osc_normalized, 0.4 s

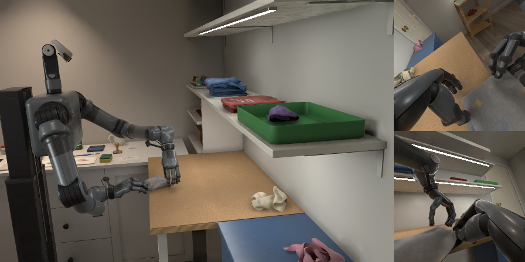R 405 -36 852, 90 27 -34, 43 -59 68, 0, tips 15 39 124, 24 49 124, 6 52 125, -13 48 121. L 519 -13 871, -3 17 -98, -19 97 18, 52, tips 17 -12 124, 27 -81 124, 6 -81 124, -16 -82 121. Base. Camera 427 -1634 1463, 14 97 -22, 99 -15 -4

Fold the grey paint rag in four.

[0.000, 0.000, 0.000, 0.000, 0.000, 0.000, 1.00, 0.000, 0.000, 0.000, 0.000, 0.000, 0.000, 0.000, 0.000, 0.000, 0.000, 0.000, 0.000, -0.027, 0.016, 0.014, -0.201, -0.046, 0.075, -0.09, 0.000, 0.000, 0.000, 0.000, 0.000, 0.000, 0.000, 0.000, 0.000, 0.000, 0.000, 0.000, 0.000, 0.000, 0.000]
